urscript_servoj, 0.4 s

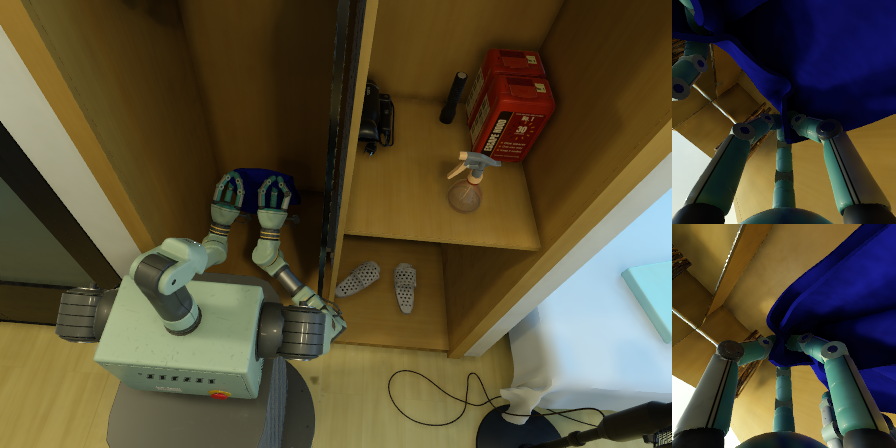R joints 21 13 -47 94 -88 -60 13, 579 -83 945, 82 -2 57, 23 92 -30, 5, tips 0 -12 145, 10 5 145, -8 4 144. L joints 24 15 -51 90 51 54 -88, 580 45 943, 76 -20 62, 65 23 -72, 0, tips 0 9 148, 3 -6 147, -7 -3 148. Torso joints 302. Camera -264 -253 2003, 55 -2 -83, 6 -100 6
servoj([0.3583, 0.2245, -0.8216, 1.6484, -1.5382, -1.0533, 0.2244]) # right
rq_move(246) # right
set_thumb([0.000, -0.012, 0.145]) # right
set_index([0.010, 0.005, 0.145]) # right
set_middle([-0.008, 0.004, 0.144]) # right
servoj([0.4169, 0.2673, -0.8876, 1.5700, 0.8827, 0.9468, -1.5311]) # left
rq_move(255) # left
set_thumb([0.000, 0.009, 0.148]) # left
set_index([0.003, -0.006, 0.147]) # left
set_middle([-0.007, -0.003, 0.148]) # left
set_torso([0.302])

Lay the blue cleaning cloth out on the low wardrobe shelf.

rq_move(255) # right
set_thumb([0.000, -0.006, 0.143]) # right
set_index([0.000, 0.000, 0.139]) # right
set_middle([-0.001, 0.001, 0.141]) # right
servoj([0.4163, 0.2662, -0.8867, 1.5722, 0.8846, 0.9443, -1.5339]) # left
rq_move(172) # left
set_thumb([0.000, -0.023, 0.125]) # left
set_index([-0.030, 0.018, 0.112]) # left
set_middle([0.031, 0.018, 0.112]) # left
